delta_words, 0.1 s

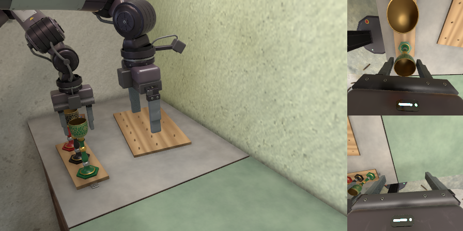R -81 295 650, 0 100 0, 43 0 -90, 110. L -305 416 858, 0 100 0, 92 0 39, 62. Base. Camera 1406, -3 42 91, 100 6 0

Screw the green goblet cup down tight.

R right 0 L right 0 tipaway 0 close 16 B500500500
